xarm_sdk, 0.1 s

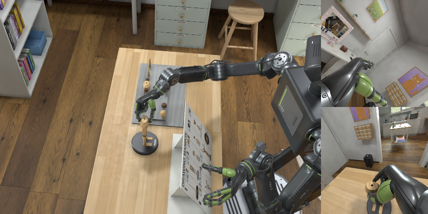R 675 -177 199, 18 69 -71, 97 -26 0, 21, tips 14 20 125, 15 67 125, 7 45 63, -11 43 56, -22 42 51. L 556 304 486, 98 -22 2, -22 -97 -9, 96, tips 15 12 123, 21 -106 124, 4 -106 125, -13 -107 122, -28 -104 102. Base. Camera 839 824 1599, -14 -60 -79, -98 20 3
right.set_servo_cartesian([675.3, -177.0, 199.0, -180.0, -45.1, 75.1])
right.set_gripper_position(185)
right.move_thumb(14.4, 19.8, 124.7)
right.move_index(14.7, 66.9, 125.3)
right.move_middle(6.7, 44.5, 62.7)
right.move_ring(-10.6, 43.2, 56.1)
right.move_little(-22.1, 41.9, 50.6)
left.set_servo_cartesian([555.6, 303.9, 485.7, -77.4, -84.5, -115.3])
left.set_gripper_position(850)
left.move_thumb(15.0, 12.0, 123.1)
left.move_index(21.1, -105.7, 124.2)
left.move_middle(4.0, -106.2, 125.3)
left.move_ring(-12.6, -106.9, 121.5)
left.move_little(-28.1, -104.4, 102.2)
base.move(0.0, 0.0, 0.0)

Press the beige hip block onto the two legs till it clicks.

right.set_servo_cartesian([675.1, -177.7, 200.7, -179.9, -45.1, 75.1])
right.set_gripper_position(225)
right.move_thumb(14.4, 15.8, 124.7)
right.move_index(14.7, 70.9, 125.3)
right.move_ring(-10.8, 43.3, 56.0)
right.move_little(-21.7, 41.9, 50.5)
left.set_servo_cartesian([555.3, 304.1, 485.6, -77.5, -84.6, -115.2])
base.move(0.0, 0.1, 0.0)
